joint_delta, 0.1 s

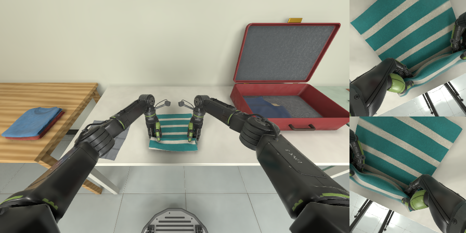R joints 69 12 -84 42 93 -89 37, 489 -83 38, -83 20 -53, 54 0 -84, 5, tips 16 35 125, 21 55 126, 4 56 125, -13 51 123, -28 51 109. L joints 62 10 -62 43 72 -97 35, 491 89 41, -83 -19 -53, -54 0 84, 5, tips 17 -37 125, 24 -56 125, 5 -57 125, -12 -53 122, -28 -53 109. Torso joints 415. Base. Head 0 46. Camera 105 0 625, 69 0 -72, 0 -100 0

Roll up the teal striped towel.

R501497500493498503496495t504538480i499481491m500489495r501498499l500500500 L502500500497498503497495t503463480i495519491m500509496r500502499l500500500 E500500
